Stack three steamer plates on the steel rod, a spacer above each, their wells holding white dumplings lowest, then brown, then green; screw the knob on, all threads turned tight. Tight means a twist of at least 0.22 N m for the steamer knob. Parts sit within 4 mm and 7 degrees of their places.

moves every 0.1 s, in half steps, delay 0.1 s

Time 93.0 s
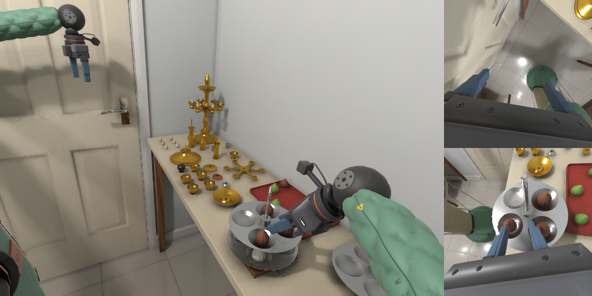C523 R539594364455577546572500570040e548567215 L360542500500600500573500432110e251517443

R540486556500538500500
R550488577500548500500
R553494594500560498500
R553500605502566498500e528460570
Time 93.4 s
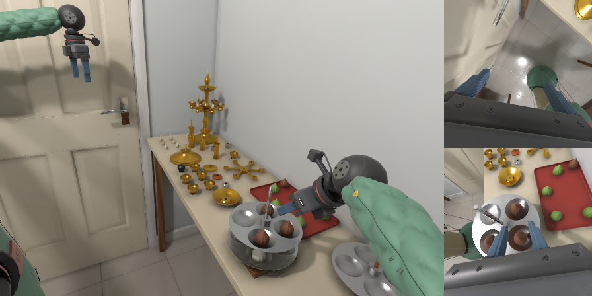C523 R550593380473577558591501541040e552563223 L360542500500600500573500432110e251517443

R549504609502568500500e529448584
R543510606502566500500
R537518605502566498500
R533524606502566498500
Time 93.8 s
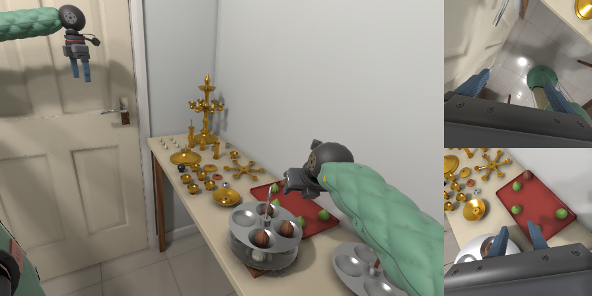C523 R560596403504577564600500493040e557552242 L360542500500600500573500432110e251517443

R528526605500564498500e522446638
R524530605500564498500e516448651
R522530602502564498500e510462661
R519532598502562498500e504474662
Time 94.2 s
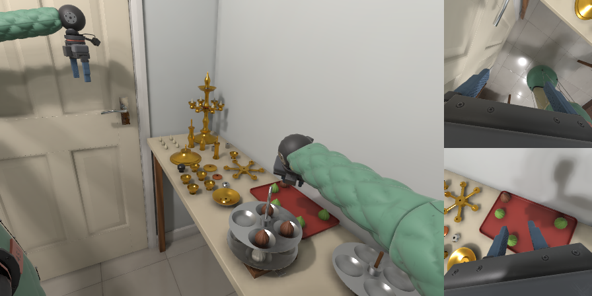C523 R566602426533577555586500449040e561542271 L360542500500600500573500432110e251517443

R519532598500562500500e495482671
R519534596500560500500e486490675
R518532594500560498500e478500674
R514526581500552498500e474506653
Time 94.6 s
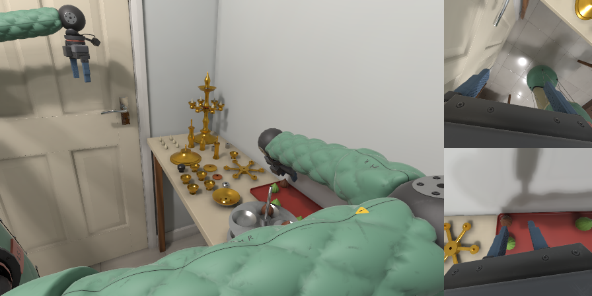C523 R570610447553577535555500417040e558539305 L360542500500600500573500432110e251517443

R510518557502538498500e476510616
R505510532502524498500
R502502510
R502498498500502500500
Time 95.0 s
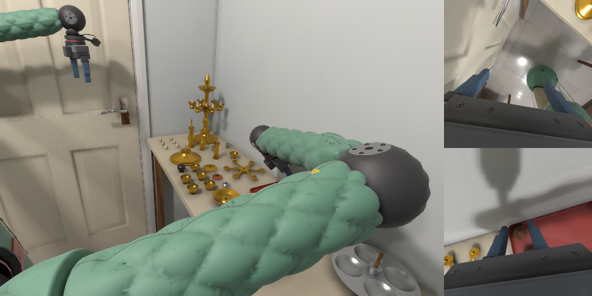C523 R571613456560576525538500408040e555539320 L360542500500600500573500432110e251517443

hold
R500498498
R498504500
R498518500
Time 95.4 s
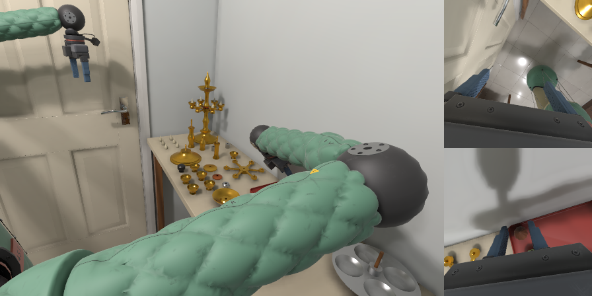C523 R571613456559577525538500408040e555540321 L360542500500600500573500432110e250517443

R500530498
R502538498
R501534496
R499528496
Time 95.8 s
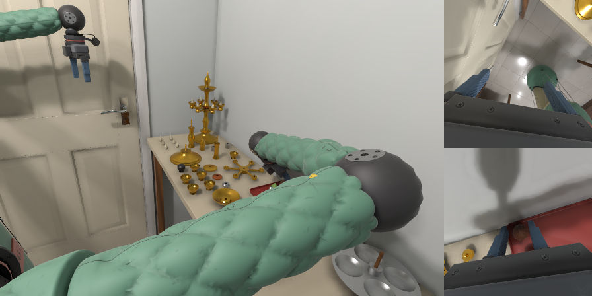C523 R571621456559577525538500408040e556544322 L360542500500600500573500432110e251517443

R500514498
hold
R500498498
R499498496
hold
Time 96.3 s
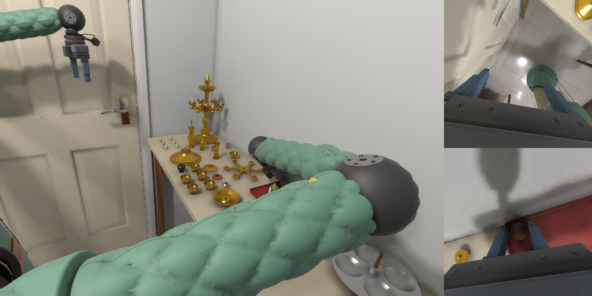C523 R571623456559577525538500408040e556545322 L360542500500600500573500432110e251517443

hold
R500496498500500500491
hold
hold
hold
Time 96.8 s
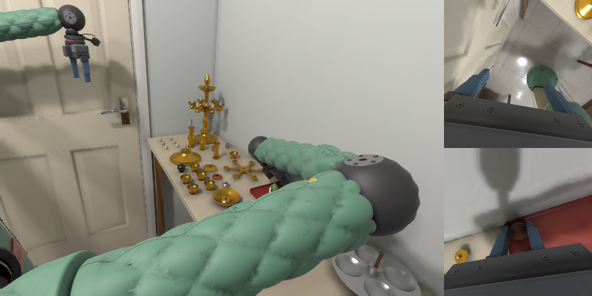C523 R571623457559577525538500408032e556545322 L360542500500600500573500432110e251517443

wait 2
R501478496e495492509
R499456494e493480505
R491436483
R480432469
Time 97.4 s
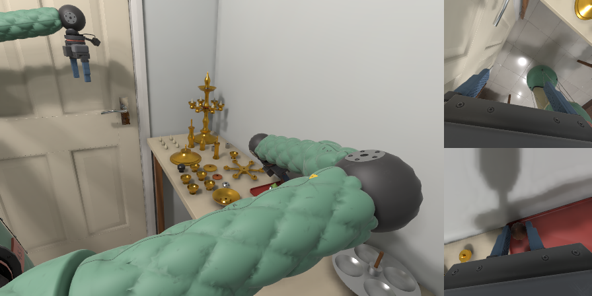C523 R571618456560577525538500408031e555540320 L360542500500600500573500432110e250517443

R471438452500502500500
R466452443
R471466448e501482471
R477480459e499486482
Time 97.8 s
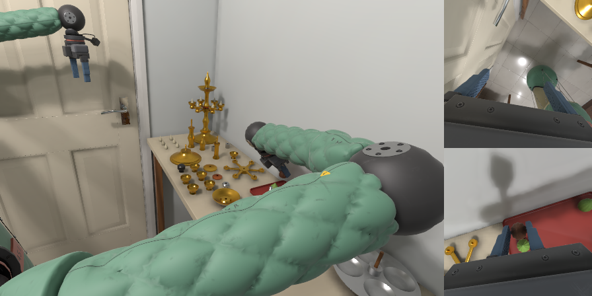C523 R565606446560576524538500407031e556535310 L360542500500600500573500432110e251517443

R471478450500504500500e500488476
R458470432500506500500e501484461
R449464418500508500500e502482453
R443468406500510502500e501482449
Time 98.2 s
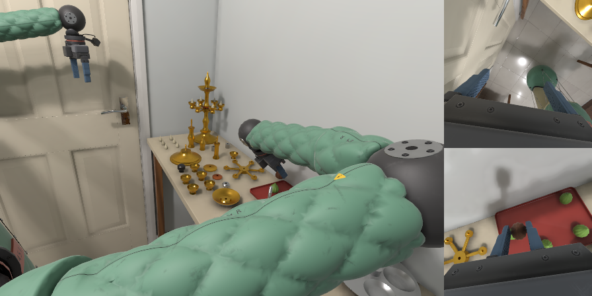C523 R557601434561576523535500406031e556530300 L360542500500600500573500432110e251517443

R442474402500514502500e498484454
R442480402498518500500e497486462
R440486401498522500500e498488466
R440488399500524500500e497488470
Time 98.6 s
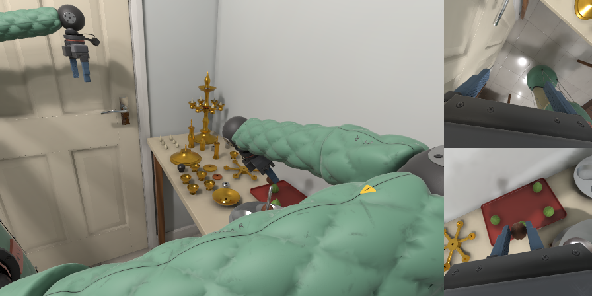C523 R545596414563576516525500403031e556527289 L360542500500600500573500432110e251517443

R437494397500528500500e496488476
R440498399498530500500e495490485
R446504412498528502500e496494490
R454506425498526502500e499496494
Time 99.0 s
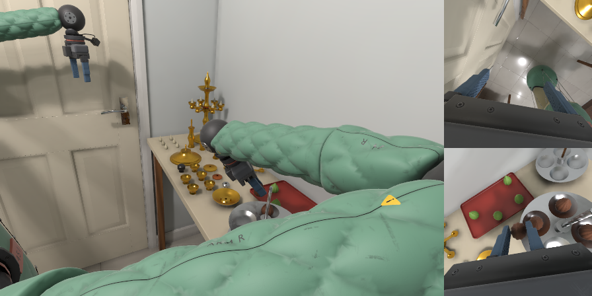C523 R532595393565576504505500400031e555524282 L360542500500600500573500432110e251517443

R465506441500522500500e500498500
R474508454500516500500e501500504
R479520463498514500500
R480534467498512500500
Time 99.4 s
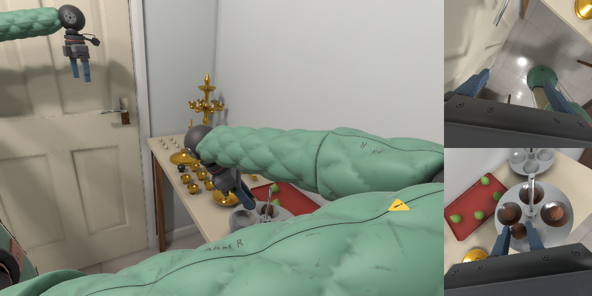C523 R525597382564576495491501400031e555524282 L360542500500600500573500432110e251517443

R488534478
R496524490
R499512496500502502500
hold
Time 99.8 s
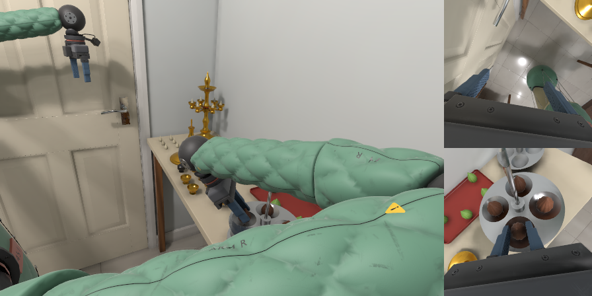C523 R523604378564576491487500401031e556527283 L360542500500600500573500432110e251517443

hold
R500498498500500500508
hold
hold
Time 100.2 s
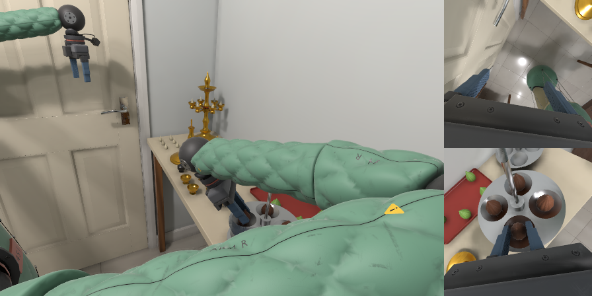C523 R523604379564577491486500401039e556527283 L360542500500600500573500432110e251517443

hold
R497494496
R487482498
R476470504502498500500
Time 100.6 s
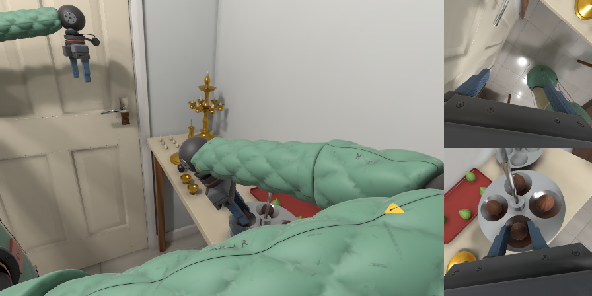C523 R522603379564577491486500401039e555526284 L360542500500600500573500432110e251517443

R472464527502494500500e486474537
R475466553500488500500e485472553
R483476580500480502500e487482563
R492486597500476502500
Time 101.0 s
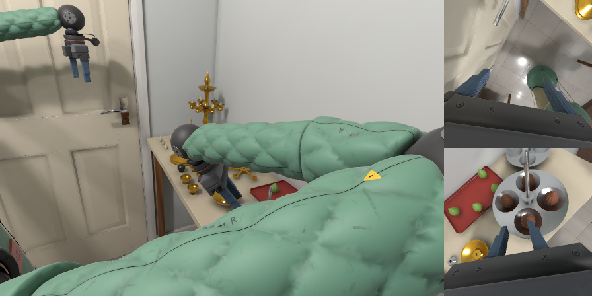C523 R516596390564577497495500400039e552521293 L360542500500600500573500432110e251517443

R498494608500474502500
R501498611500472502500
R501498611500470502500e490506573
R501498611500470502500e488506569
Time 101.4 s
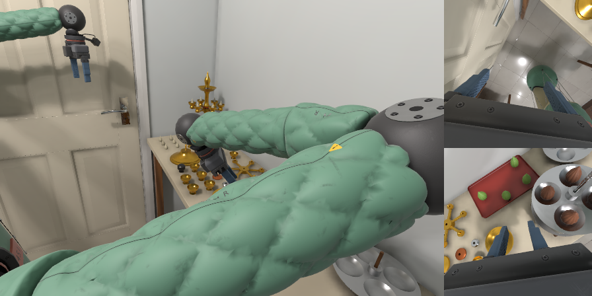C523 R516596414562578509515499401039e551521307 L360542500500600500573500432110e251517443

R501496613500470502500e488510569
R502498615500470502500e488516571
R502496615502470502500e488520571
R500498614502472502500e486522571
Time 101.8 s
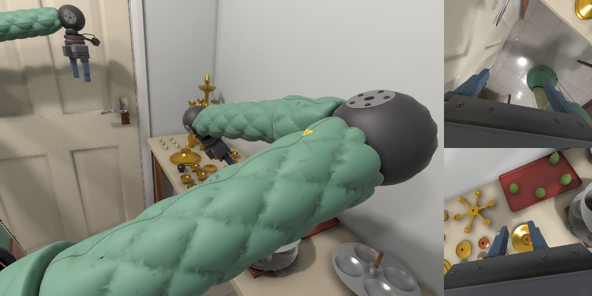C523 R516596439557579521536499407039e548523321 L360542500500600500573500432110e251517443

R501498611500472502500e484522570
R500498614500470502500e482524572
R500498614500470502500e482528572
R500500614500472502500e480532574
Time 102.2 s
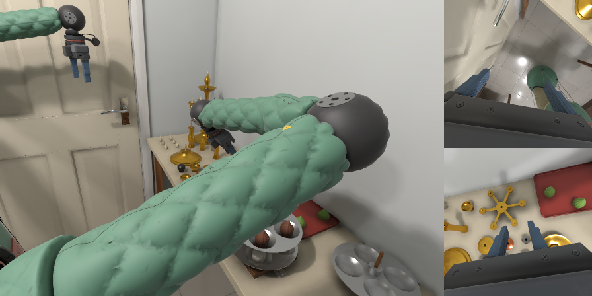C523 R516596464550580532554499416039e544526335 L360542500500600500573500432110e251517443

R501502613502474502500e477534575
R500506614502474502500
R499506612500476500500
R501508609500478500500
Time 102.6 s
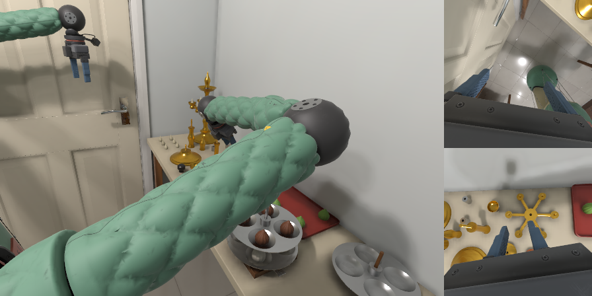C523 R516598489543581540569499428039e538532350 L360542500500600500573500432110e251517443

R500510608500480502500
R500516608500482502500e454548587
R500518608502484500500e448550588
R500520608502484500500e442554589
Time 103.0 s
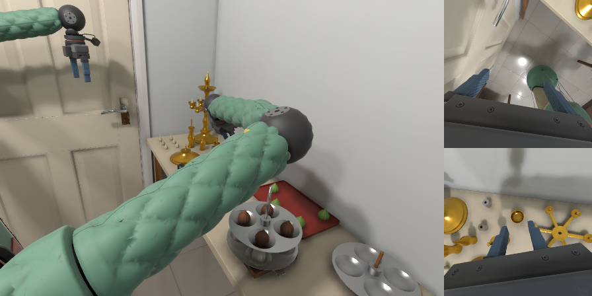C523 R516601513536582545578500437039e530540366 L360542500500600500573500432110e251517443

R501526609502486500500
R502528607502488500500
R502532603502492500500
R502532593500494500500
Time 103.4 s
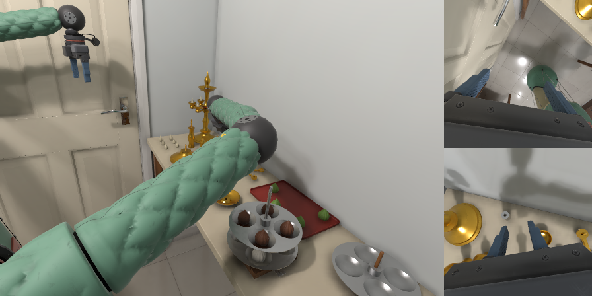C523 R516608536532582547583500444039e516552384 L360542500500600500573500432110e251517443

R500526571
R500516547
R503506520
hold
